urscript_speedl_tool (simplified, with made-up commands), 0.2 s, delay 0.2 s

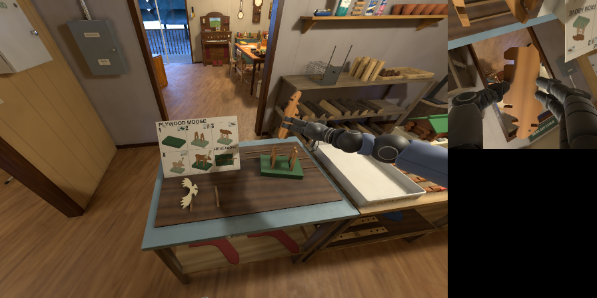R 323 418 659, -43 28 86, -85 -46 -28, 50, tips 0 -36 177, 15 35 178, -15 37 178. Base. Head 9 41. Camera 698, 0 66 76, 100 1 0

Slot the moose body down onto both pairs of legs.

speedl(in_tool([0.024, 0.015, -0.039, 0.22, -0.51, 0.81]), a=5)
rq_move(196)
set_thumb([0.000, 0.000, 0.000])
set_index([0.000, 0.000, 0.000])
set_middle([0.000, 0.000, 0.000])
set_base([0.000, 0.000, 0.00])
set_head([0.00, 0.00])
